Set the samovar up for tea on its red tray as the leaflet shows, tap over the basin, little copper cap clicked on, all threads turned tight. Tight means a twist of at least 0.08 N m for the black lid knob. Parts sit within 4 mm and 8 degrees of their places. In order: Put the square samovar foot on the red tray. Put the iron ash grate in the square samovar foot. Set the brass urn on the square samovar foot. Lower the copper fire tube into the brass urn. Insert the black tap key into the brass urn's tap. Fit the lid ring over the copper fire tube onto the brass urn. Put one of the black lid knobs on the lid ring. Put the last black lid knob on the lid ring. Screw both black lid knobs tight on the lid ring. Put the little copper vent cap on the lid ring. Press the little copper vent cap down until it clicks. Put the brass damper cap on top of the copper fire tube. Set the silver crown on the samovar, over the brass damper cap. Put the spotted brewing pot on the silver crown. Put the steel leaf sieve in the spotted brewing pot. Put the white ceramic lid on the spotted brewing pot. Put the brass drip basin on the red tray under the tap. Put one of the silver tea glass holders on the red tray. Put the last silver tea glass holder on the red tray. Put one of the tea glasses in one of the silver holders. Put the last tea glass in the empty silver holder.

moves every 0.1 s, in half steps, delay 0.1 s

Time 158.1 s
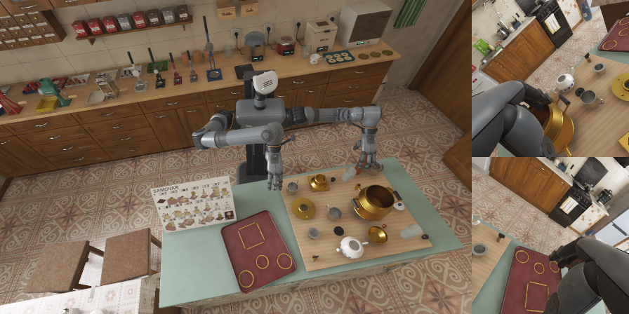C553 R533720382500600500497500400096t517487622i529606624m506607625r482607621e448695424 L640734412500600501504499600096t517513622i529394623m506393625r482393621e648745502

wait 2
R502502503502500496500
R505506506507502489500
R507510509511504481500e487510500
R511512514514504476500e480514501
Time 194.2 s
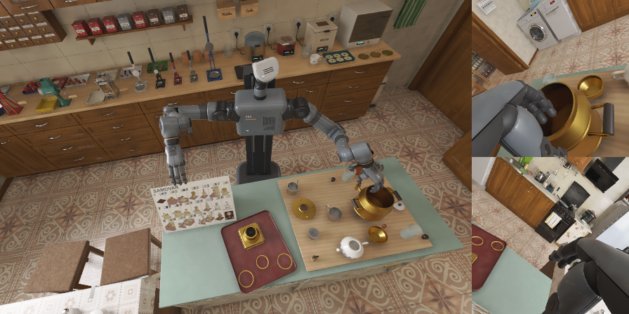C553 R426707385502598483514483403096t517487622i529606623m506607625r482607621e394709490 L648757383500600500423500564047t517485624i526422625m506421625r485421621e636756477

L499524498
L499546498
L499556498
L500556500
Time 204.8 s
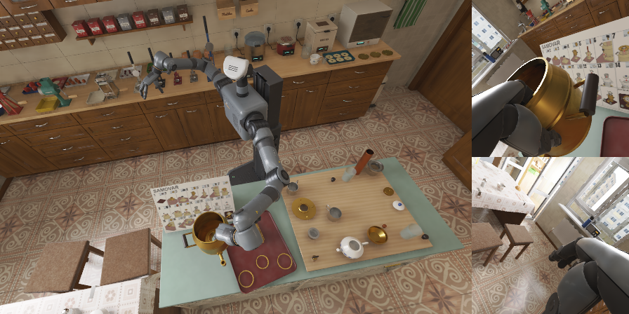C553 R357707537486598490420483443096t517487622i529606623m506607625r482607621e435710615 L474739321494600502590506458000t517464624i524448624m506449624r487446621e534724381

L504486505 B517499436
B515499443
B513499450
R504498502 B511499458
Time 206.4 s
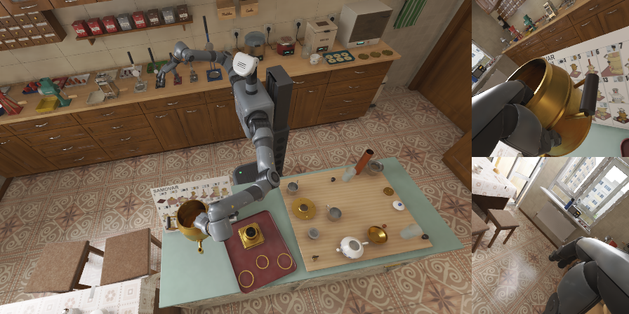C553 R381707566484599493411483458096t517487622i529606623m506607625r482607621e471709629 L459739333494600502582506443000t517464624i524448624m506449624r487446621e523724380

L501488504505500506500 B440498537
R502502506 B446498534
B455499528
B465499521
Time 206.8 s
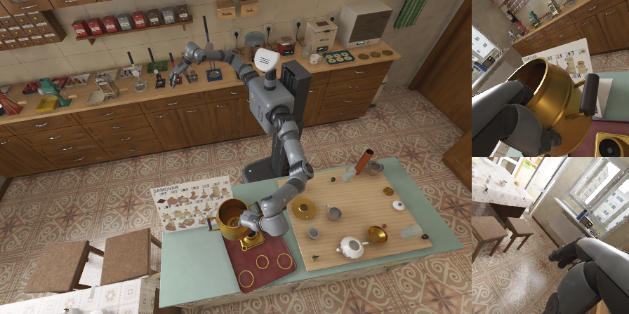C553 R401706558485598491417483448096t517487622i529606623m506607625r482607621e482709630 L504739335493600503587507452000t517464624i524448624m506449624r487446621e562724389

B477499513
R494504505 L491490505 B490500506
hold
hold
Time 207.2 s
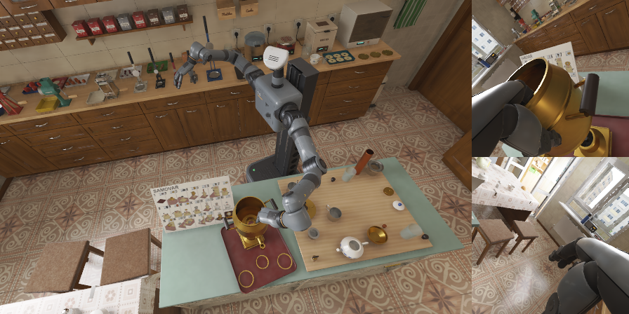C553 R408706556485598491418483445096t517487622i529606623m506607625r482607621e488709631 L517738337493600502589507455000t517464624i524448624m506449624r487446621e579724394

hold
hold
hold
hold
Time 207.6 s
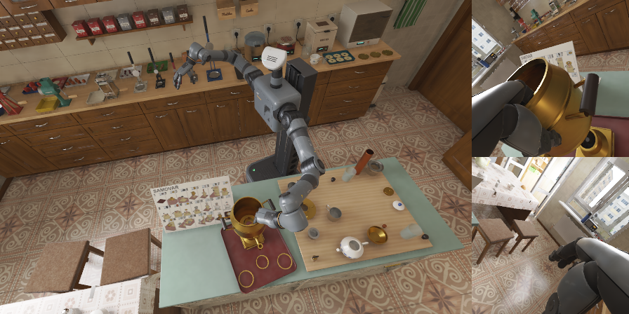C553 R407707556486599491418483445096t517487622i529606623m506607625r482607621e488709631 L516739336494600502589507455000t517464624i524448624m506449624r487446621e578724393

hold
hold
hold
L507512502e511500501
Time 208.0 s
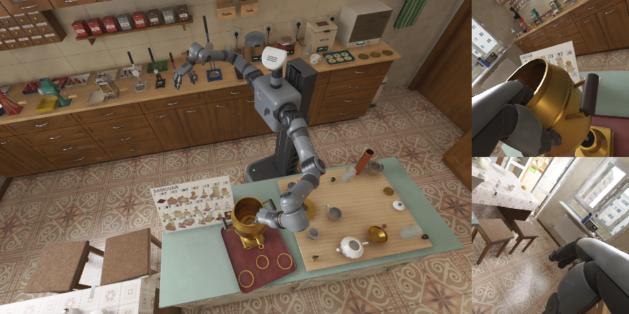C553 R406707556486599491418483445096t517487622i529606623m506607625r482607621e487709631 L516739336494600502589507455000t517464624i524448624m506449624r487446621e578724393

L510538500m500504498e523506507
L510564500e519524508
L504572502e513534510
L500564503
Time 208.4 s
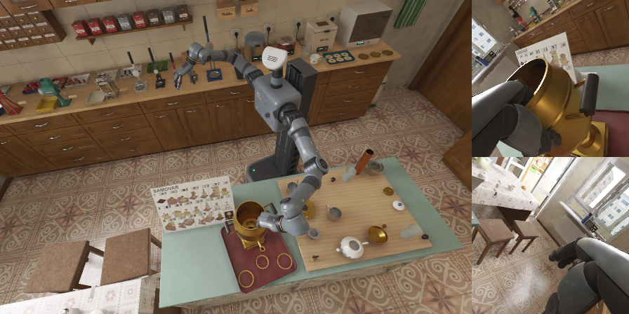C553 R407707556486599491418483445096t517487622i529606623m506607625r482607621e487709631 L518751336494600503589507455000t517464624i524448624m506449624r487446621e582726395

L501542504
L501514504
hold
hold
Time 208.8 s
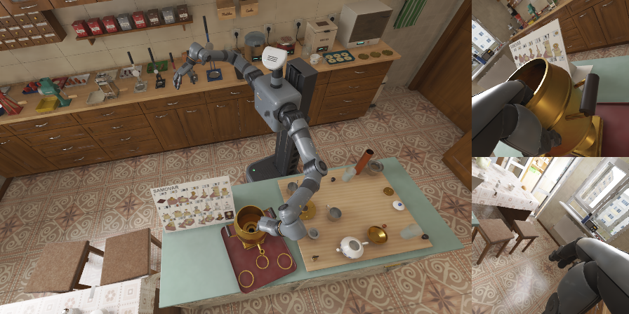C553 R407707556486599491418483445096t517487622i529606623m506607625r482607621e487709631 L518761336494600503589507455000t517464624i524448624m506449624r487446621e583731396

hold
hold
L499496506501500507500
L496504508
